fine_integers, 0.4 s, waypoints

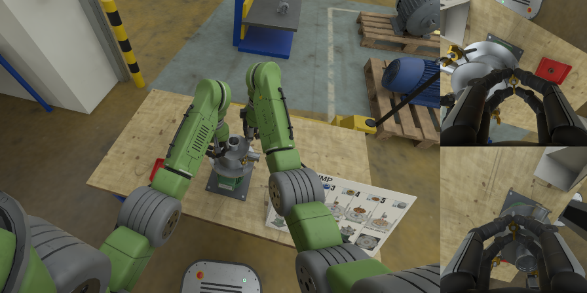R 581 -63 1034, 0 0 -100, -97 -25 0, 0, tips 19 -8 147, 18 7 146, -18 8 146, -18 -7 146. L 493 64 1035, -1 0 -100, -22 98 0, 0, tips 18 6 146, 18 -8 146, -18 -6 145, -18 9 146. Base. Head 6 56. Camera 104 7 1646, 56 5 -83, 10 -100 0
58074,-6323,103432,-24813,19234,35,0,1868,-804,14671,1842,664,14605,-1842,798,14613,-1842,-707,14573,49291,6398,103490,3496,-31154,15,0,1850,642,14634,1842,-819,14612,-1842,-599,14519,-1842,904,14617,0,0,0,967,9748

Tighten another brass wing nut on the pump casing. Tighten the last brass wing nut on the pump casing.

58134,-6244,103525,-12761,28695,20,0,1854,335,14174,1842,-780,13932,-1842,-654,13946,-1842,463,14031,49475,6342,103604,-11702,-29146,9,0,1836,-261,14226,1842,577,14013,-1842,568,13926,-1842,-699,13917,-21,-24,4,963,9748
